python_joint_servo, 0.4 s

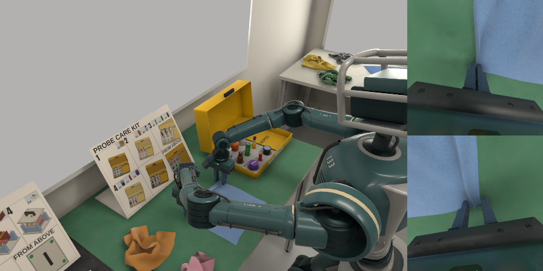R joints 83 13 -107 60 94 -71 -44, 556 -87 813, -1 -1 -100, 100 2 -2, 26. L joints 83 22 -108 68 92 -69 -44, 552 140 813, 1 0 -100, -100 0 -1, 2. Torso joints 392. Base. Camera -7 807 1753, 49 -67 -56, -81 -59 0
right.servo_j([1.444, 0.224, -1.874, 1.041, 1.637, -1.240, -0.771])
right.gripper.move(0.026)
left.servo_j([1.456, 0.389, -1.878, 1.181, 1.601, -1.198, -0.770])
left.gripper.move(0.002)
torso.move(0.392)
base.move(0.000, 0.000, 0.000)

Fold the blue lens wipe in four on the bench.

right.servo_j([1.438, 0.224, -1.873, 1.038, 1.635, -1.236, -0.772])
right.gripper.move(0.008)
left.servo_j([1.455, 0.387, -1.878, 1.176, 1.602, -1.197, -0.772])
left.gripper.move(0.000)
